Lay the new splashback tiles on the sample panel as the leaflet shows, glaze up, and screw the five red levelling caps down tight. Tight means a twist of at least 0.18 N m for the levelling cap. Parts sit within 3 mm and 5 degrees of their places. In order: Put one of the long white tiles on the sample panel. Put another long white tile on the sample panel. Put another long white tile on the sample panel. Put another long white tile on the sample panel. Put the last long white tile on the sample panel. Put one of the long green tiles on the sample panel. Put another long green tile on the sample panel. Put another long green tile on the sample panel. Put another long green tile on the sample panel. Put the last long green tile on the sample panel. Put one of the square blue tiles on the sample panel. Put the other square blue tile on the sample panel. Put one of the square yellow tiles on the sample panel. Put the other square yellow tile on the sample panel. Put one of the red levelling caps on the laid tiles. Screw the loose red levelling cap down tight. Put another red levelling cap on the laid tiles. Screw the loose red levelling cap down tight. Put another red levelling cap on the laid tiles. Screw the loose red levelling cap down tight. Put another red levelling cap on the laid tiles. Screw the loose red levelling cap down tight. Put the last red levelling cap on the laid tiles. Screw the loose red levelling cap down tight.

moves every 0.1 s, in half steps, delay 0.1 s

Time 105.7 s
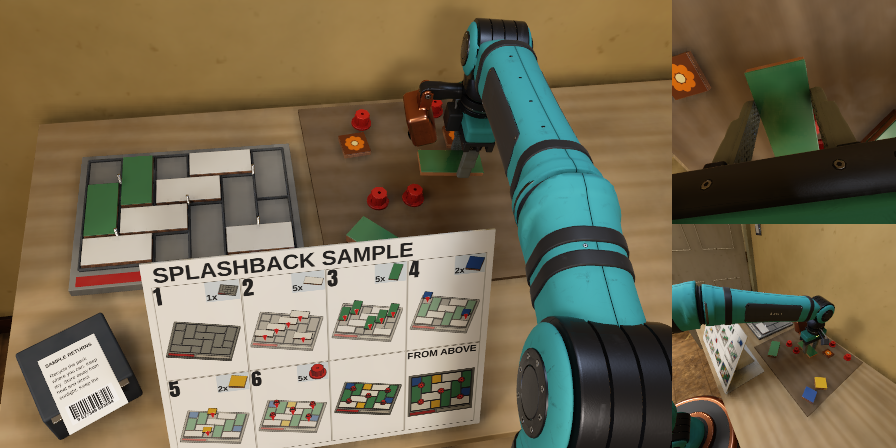C553 R558700433500600500494500400049

R317492493502594502500
R312494493504598501500
R307496494504598501500
R307496493504600500500
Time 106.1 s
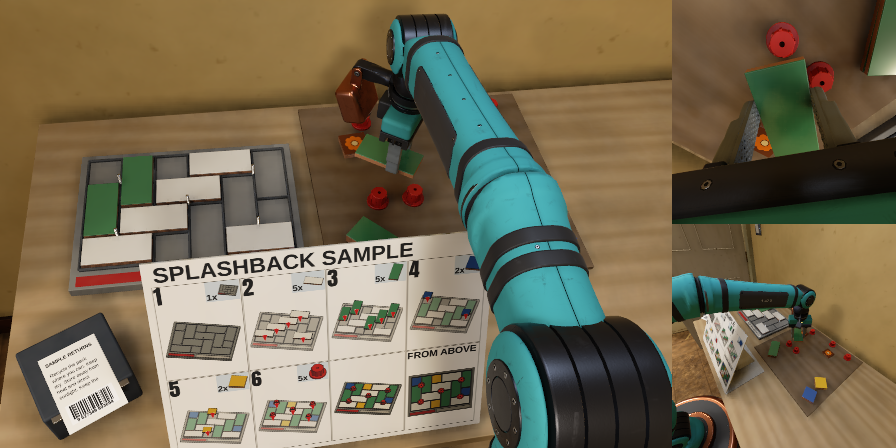C553 R530699433501600501446502416049

R308498493503600501500
R312502494503598500500
R320508494501594501500
R342518493502582501500
